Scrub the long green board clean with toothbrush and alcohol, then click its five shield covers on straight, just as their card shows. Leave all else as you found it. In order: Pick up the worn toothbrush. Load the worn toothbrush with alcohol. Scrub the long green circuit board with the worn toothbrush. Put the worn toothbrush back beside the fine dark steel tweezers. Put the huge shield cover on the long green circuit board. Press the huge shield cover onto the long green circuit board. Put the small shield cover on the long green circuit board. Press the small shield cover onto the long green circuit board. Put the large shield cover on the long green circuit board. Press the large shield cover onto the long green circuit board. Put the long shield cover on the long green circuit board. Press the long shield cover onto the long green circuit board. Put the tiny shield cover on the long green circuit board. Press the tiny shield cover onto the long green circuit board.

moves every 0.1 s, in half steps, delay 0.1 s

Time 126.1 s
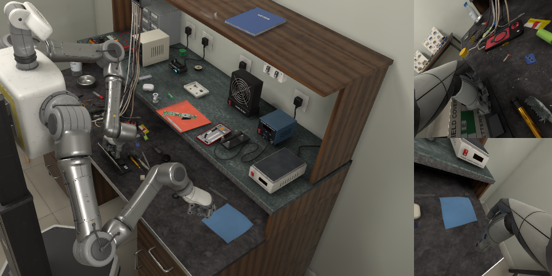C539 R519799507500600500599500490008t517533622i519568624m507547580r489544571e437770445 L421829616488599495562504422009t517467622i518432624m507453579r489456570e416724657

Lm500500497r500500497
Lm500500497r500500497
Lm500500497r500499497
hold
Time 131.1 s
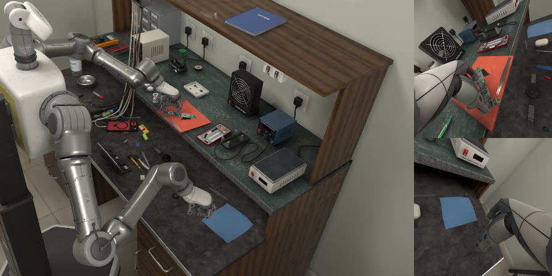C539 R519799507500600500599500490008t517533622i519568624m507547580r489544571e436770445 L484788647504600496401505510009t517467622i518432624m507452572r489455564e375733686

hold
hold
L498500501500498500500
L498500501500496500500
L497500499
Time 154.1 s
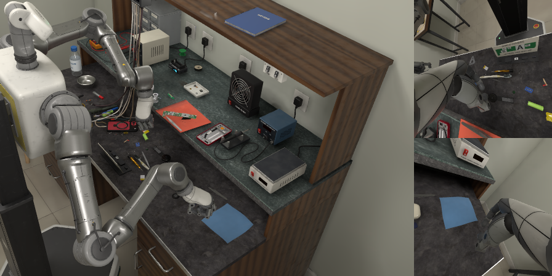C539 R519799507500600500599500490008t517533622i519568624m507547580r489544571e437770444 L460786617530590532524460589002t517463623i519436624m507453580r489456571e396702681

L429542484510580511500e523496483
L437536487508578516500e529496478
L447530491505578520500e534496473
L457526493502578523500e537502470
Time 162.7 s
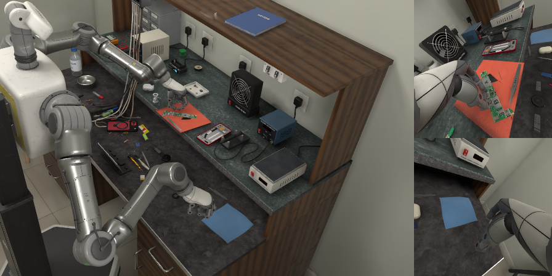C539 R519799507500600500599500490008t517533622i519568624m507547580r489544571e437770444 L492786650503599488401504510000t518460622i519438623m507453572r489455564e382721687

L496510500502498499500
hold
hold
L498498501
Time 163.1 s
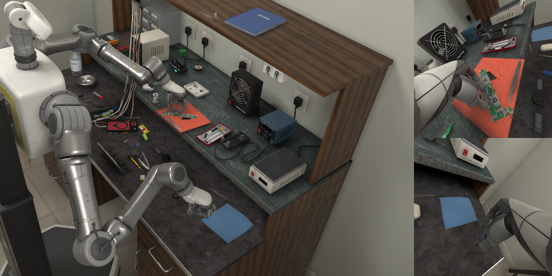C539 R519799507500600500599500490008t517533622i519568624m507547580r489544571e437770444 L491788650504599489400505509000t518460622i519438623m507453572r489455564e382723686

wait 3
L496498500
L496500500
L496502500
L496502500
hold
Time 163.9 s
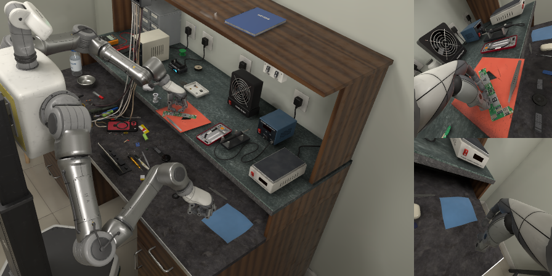C539 R519799507500600500599500490008t517533622i519568624m507547580r489544571e437770444 L491789650504599489401505509000t518460622i519438623m507453572r489455564e381724686

L497500499
L497500499
hold
hold
Lt500498499i500503499
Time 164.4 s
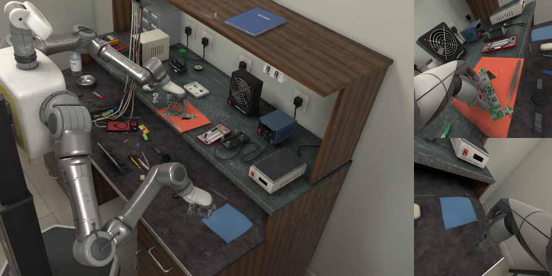C539 R519799507500600500599500490008t517533622i519568624m507547580r489544571e437770444 L491789650504599489401505509000t518460622i519438623m507453572r489455564e381724686

Lt500499500i500501500
Lt500501500i500499500
hold
Lt500502500i500498500
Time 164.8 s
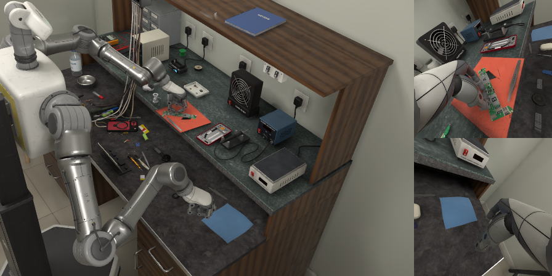C539 R519799507500600500599500490008t517533622i519568624m507547580r489544571e437770444 L491789650504599489401505509000t518461622i519438623m507453572r489455564e381724686

hold
Lt499504500i499497500
Lt499504500i499497500
hold
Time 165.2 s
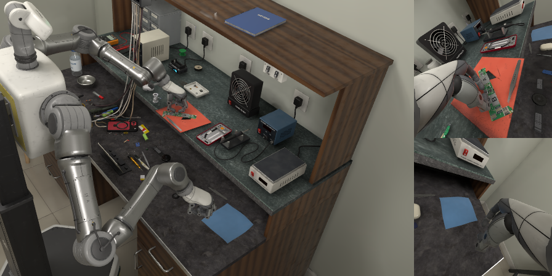C539 R519799507500600500599500490008t517533622i519568624m507547580r489544571e437770444 L491789650504599489401505509003t517464622i518435623m507453572r489455564e381724686

Li500499500
hold
L496494502
L496488500
L491484500508500507500m500500503r500501503e513472500
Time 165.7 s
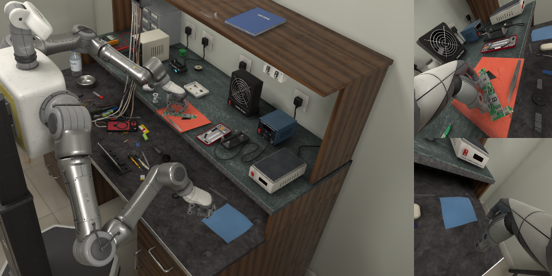C539 R519799507500600500599500490008t517533622i519568624m507547580r489544571e437770444 L491788650504599489400505509006t517466622i518433623m507453572r489455564e381724686

L485486500516500515500t500501500i500499500m500500506r500501505
L487490500518500516500m500500506r500501505
L489496501512500512500m500500502r500500504
Lm500500502
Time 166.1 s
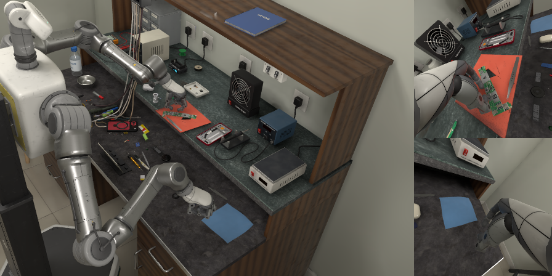C539 R519799507500600500599500490008t517533622i519568624m507547580r489544571e437770444 L489787650495600499401495509007t517466622i518432623m507453578r489457569e384718686

L496496502503500501500m500500502
Lr500500501
hold
Lm500500501
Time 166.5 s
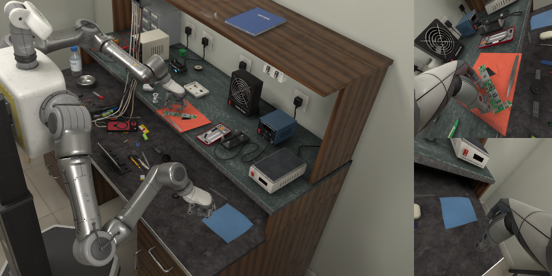C539 R519799507500600500599500490008t517533622i519568624m507547580r489544571e437770444 L488786651493600501401493508007t517466622i518432624m507453579r489456571e385717686

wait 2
L495504498
L497508497
L497508497
L497506499
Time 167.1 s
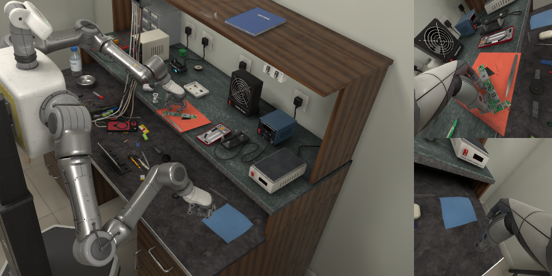C539 R519799507500600500599500490008t517533622i519568624m507547580r489544571e437770444 L488787650493600501401493509007t517466622i518432624m507453580r489456571e385718686

L497508499
L498510501
L496512502
L496514500
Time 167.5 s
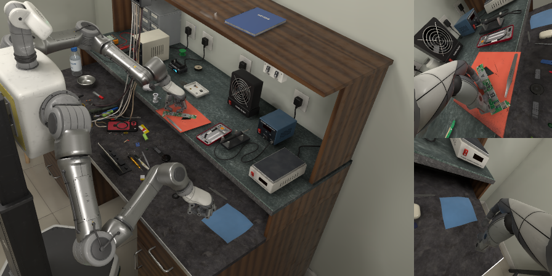C539 R519799507500600500599500490008t517533622i519568624m507547580r489544571e437770444 L489789650494600501401494509007t517466622i519433622m507453580r489456571e386719685

L494516501i499498502
L494516501i499498503
Li499497503
L494514501i499496504
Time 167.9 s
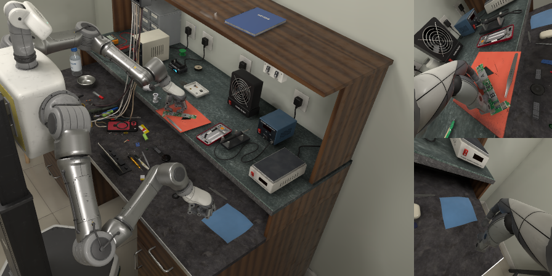C539 R519799507500600500599500490008t517533622i519568624m507547580r489544571e437770444 L489789650494600501401494509007t517467622i519434621m507453580r489456571e386720685

L494504501
L494494501i499495505
L494494501
Li499496503
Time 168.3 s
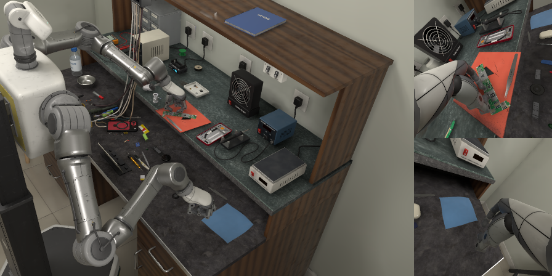C539 R519799507500600500599500490008t517533622i519568624m507547580r489544571e437770445 L489789650494600500401494509007t517467622i518433624m507453580r489456571e385719685

Li499496502
hold
L498498501i499496501
L498488501t499504500i498492500
L498472501t499507500i498488499
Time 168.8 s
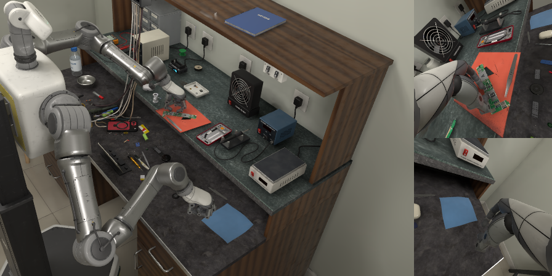C539 R519799507500600500599500490008t517533622i519568624m507547580r489544571e437770444 L488788650494600501401494509008t517467622i518431625m507453580r489456571e385719685

L497446495503500501500t499510500i499490498
L498426486504502500500t498510500e512448503
L505424467513502499500i500498499
L510432449522502499500
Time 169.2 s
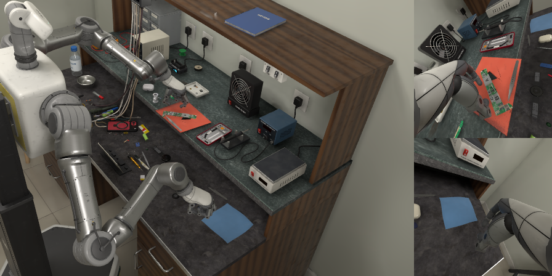C539 R519799507500600500599500490008t517533622i519568624m507547580r489544571e437770444 L489779649494600502401493509025t515477622i516419624m507453580r489456571e386712686

L510446445523502498500t500501500
L509458452522500499500
L505472467515500500500
L502482479508502498500
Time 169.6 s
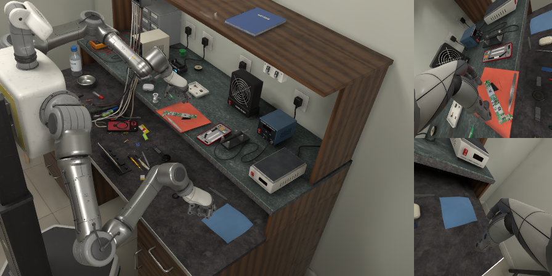C539 R519799507500600500599500490008t517533622i519568624m507547580r489544571e437770444 L491767640495598517401493509028t515480622i517418623m507453580r489456571e394705682

L498492492
hold
hold
hold
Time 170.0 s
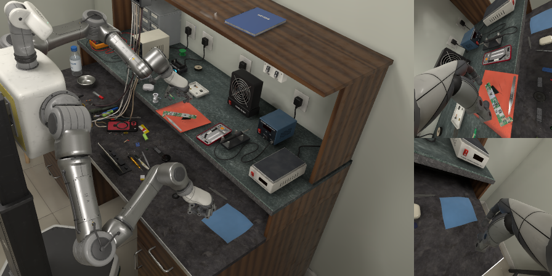C539 R519799507500600500599500490008t517533622i519568624m507547580r489544571e437770444 L492765637496598521401494509028t515480622i517418623m507453580r489456571e396704681

hold
hold
hold
hold
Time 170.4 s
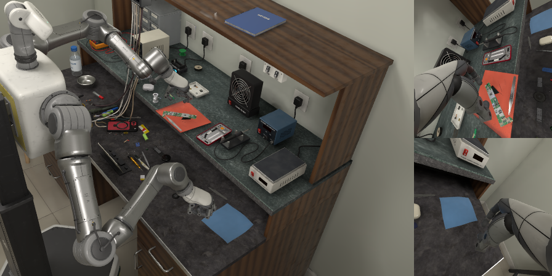C539 R519799507500600500599500490008t517533622i519568624m507547580r489544571e437770444 L492765637496598521401493509028t515480622i517418623m507453580r489456571e396704681

hold
hold
hold
hold
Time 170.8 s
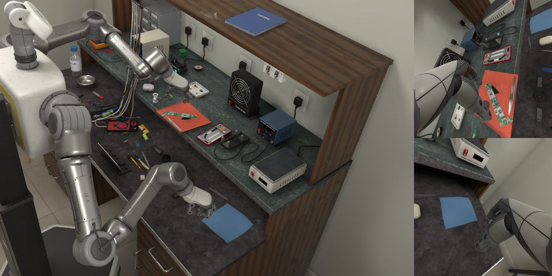C539 R519799507500600500599500490008t517533622i519568624m507547580r489544571e437770444 L492765637496598521401493509028t515480622i517418623m507453580r489456571e396704681

done
